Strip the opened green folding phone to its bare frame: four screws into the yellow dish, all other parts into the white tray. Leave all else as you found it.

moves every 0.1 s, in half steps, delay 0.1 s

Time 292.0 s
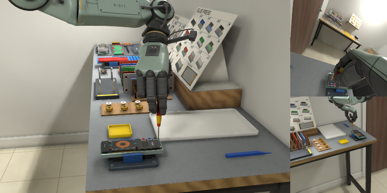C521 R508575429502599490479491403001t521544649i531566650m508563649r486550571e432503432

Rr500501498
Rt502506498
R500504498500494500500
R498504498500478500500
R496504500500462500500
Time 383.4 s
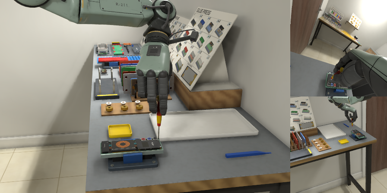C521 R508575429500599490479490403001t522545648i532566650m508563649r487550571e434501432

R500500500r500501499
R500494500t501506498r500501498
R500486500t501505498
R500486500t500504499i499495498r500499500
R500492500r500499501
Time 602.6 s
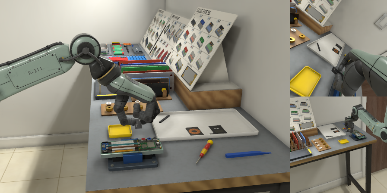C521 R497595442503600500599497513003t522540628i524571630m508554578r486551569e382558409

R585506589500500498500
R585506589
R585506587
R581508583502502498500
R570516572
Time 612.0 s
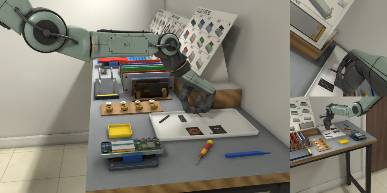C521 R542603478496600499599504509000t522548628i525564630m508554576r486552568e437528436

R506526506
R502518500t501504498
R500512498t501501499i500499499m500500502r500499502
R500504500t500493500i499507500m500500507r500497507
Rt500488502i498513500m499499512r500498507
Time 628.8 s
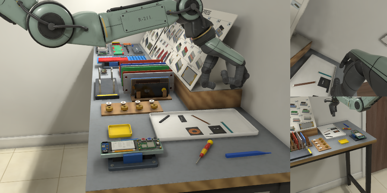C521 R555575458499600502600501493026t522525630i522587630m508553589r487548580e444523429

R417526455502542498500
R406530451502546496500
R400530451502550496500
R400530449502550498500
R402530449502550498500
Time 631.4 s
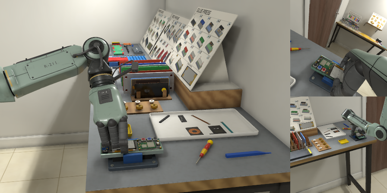C521 R485601422518598501515499401026t522525628i522588630m508553589r487548580e389556415

Rt500503500i501497500
Rt500505500i501495500
hold
Ri500496501
Rt500498501i500496501
Rt500499500i500499500
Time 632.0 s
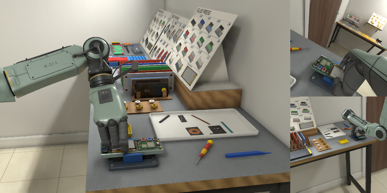C521 R485601423518598501515499401021t522528628i523583631m508553589r487548580e389556415

Rt500501499i500498498m500500499r500500499
Rt500505499i500497498m500500496r500500496
hold
Ri501495498m500500496r500500496
R500500500t500504499i501494498m500500496r500500497
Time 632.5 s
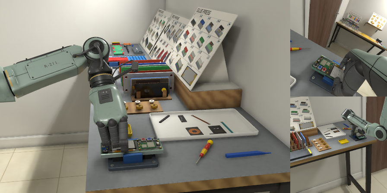C521 R485601423518598501515499401020t522529628i523583631m508553586r487548576e389556415

R500498500m500500496r500500497
R500494500498500502500m500500496r500500497
R500488500498500504500m500500496r500501497
R502480500500502506500
R502476500500502512500m500500497r500501497
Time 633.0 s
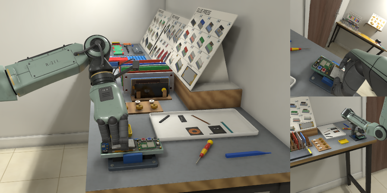C521 R485599423516599501514498401020t523528629i523583631m508553580r487549571e390556415

R502478500498500514500m500501497r500501497
hold
hold
Rr500502499
hold
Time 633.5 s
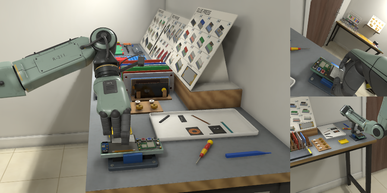C521 R485596423509600500514498401021t523528629i523583631m508554576r487550568e395555417

R508496506500492500500
R525494521500480500500
R543490535500468500500
R556488550500458500500
R566488558500450500500
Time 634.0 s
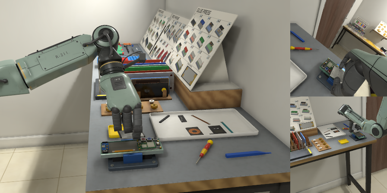C521 R492594428509600501532498405021t523528629i523583631m508554576r487552567e396554418

R570488562500444500500
R574488564502442498500
R580488569502442498500
R584488571502440498500
R586488573502440498500
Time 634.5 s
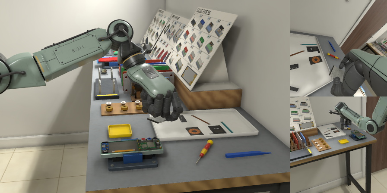C521 R512591446506600505576499435021t523528629i523583631m508554576r487552567e406551423

R584488573502440498500
R584488573502438498500
R582488571502444498500
R582490571504456498500
R574492566504468498500
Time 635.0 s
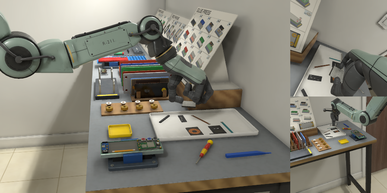C521 R535588466502600507599500484021t523528629i523583631m508554576r487552567e423541428

R564494556502474496500
R556496550502476496500
R551496546502478498500
R545496540502482498500
R535498529502486498500
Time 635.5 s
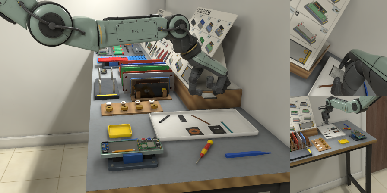C521 R552587481500600508600499508021t523528629i523583631m508554576r487552567e441524436

R518498515
R504498502
hold
hold
R500504500
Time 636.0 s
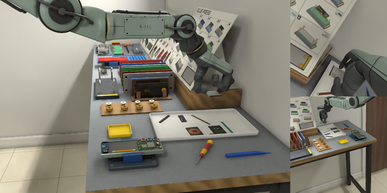C521 R555587484501600508599498513021t523528629i523583631m508554576r487552567e447516438

R500516500e500514500
R500530500e500532500
R500544500e500540500
R500550500e502538500
R500546500e502536500
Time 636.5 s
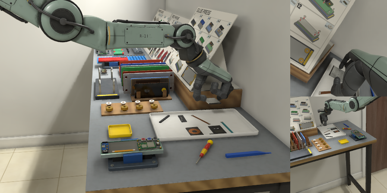C521 R555595484501600509599498512021t523528629i523583631m508554576r487552567e447522438

R500538500e500538500
R500534500e500540500
R500528500e498542498
Re498530498
hold
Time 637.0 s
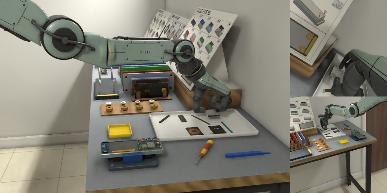C521 R555604484501600509599498512021t523528629i523583631m508554576r487552567e447532438

hold
hold
hold
R500508500
R498514500
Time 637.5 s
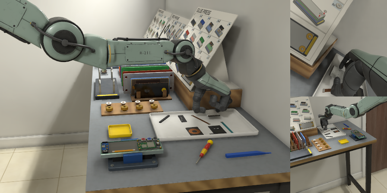C521 R555604484501600509599498512021t523528629i523583631m508554576r487552567e447534438

R498516500
R500514500i501496499
R500506500t500501500i500498500
Rt500499500i500501500
R500500500
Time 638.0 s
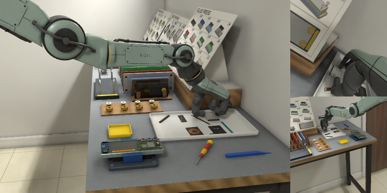C521 R555608484501600509599498512021t523529629i523583631m508554576r487552567e448533438

Rt500498500i500502500
Rt500497500i500504500m500499504r500499503
Rt499496500i499505500m500499508r500499506
Rm500498509r500499506
Rm500500507r500499507
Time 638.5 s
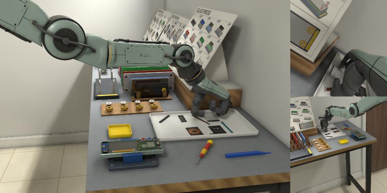C521 R555608484501600509599498512027t522525629i522588631m508553582r487551571e448533438

Rm500500505r500499506
Rm500501504r500498505
Rm500500503
Rr500499502
hold
hold
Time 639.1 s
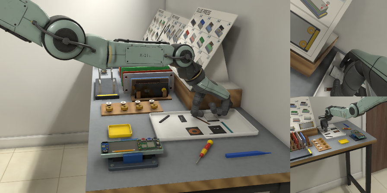C521 R555608484501600509599498512028t522524629i522589631m508552590r487548579e448533438

R498482498t501504500i501496500
R494464494500502502500t501507500i501493500
R484462485502510500500t500510500i501490500
R475468477502516498500t500510500i501489500
R469472471500520498500t500508500i501489500
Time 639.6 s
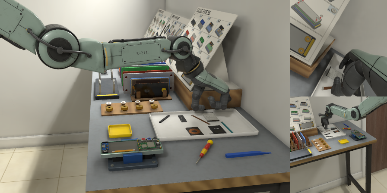C521 R553601482501600510600498507016t522531629i523581631m508552590r487548580e444538437

R465474465502524500500i501495500
R453482456502530500500t500505500i501495500
R446488446502536498500t500505500
R432494434502540498500t500498498i500495498m500500499r500500499
R420500423502544498500t500496499i500499499m500501500r499500500
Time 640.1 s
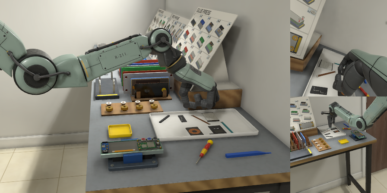C521 R541595469507599511598495479002t522541629i524571631m508552590r487548580e430553432

R417502419502548498500t500499500i500499500m500500501r499500500
R417502419502548498500t500502501m500500501r500500501
R417502419500548498500t500504500r501500500
R417502419500548498500t500502499i500499499
R417500419502548498500t501508496i501493496m500500497r500500497
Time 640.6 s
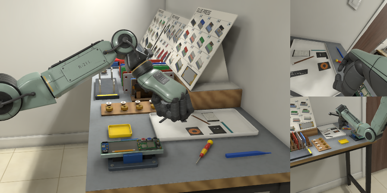C521 R518594447516598509579493439002t522540629i524570631m508552590r487548580e410566424

R417502419502550498500t500501500i500501500m500500499r499500500
R417502419502550498500t500501500i500500501r500500501
R419502421502548498500t499499502i499504502m500500502
R428506430500546498500m500500501
R440512442500544498500t500500501
